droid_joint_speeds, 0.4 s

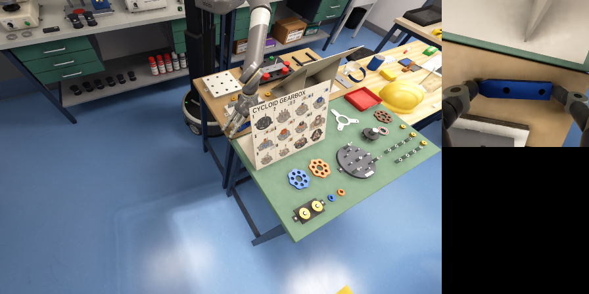R joints 25 85 -45 49 39 68 23, 614 -504 843, 9 -3 -100, -29 -96 0, 98, tips 0 -62 176, 30 125 157, 0 60 178, -30 122 159. Torso joints 890. Base. Camera 852 -1098 1588, -29 45 -84, 81 59 4

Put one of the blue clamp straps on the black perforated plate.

[0.00, 0.00, 0.01, -0.01, -0.01, 0.00, -0.03, 0.47, 0.000, 0.032, 0.000, 0.000, -0.028, 0.021, 0.000, -0.041, -0.001, 0.000, -0.034, 0.026, 0.000, 0.000, 0.000, 0.000]
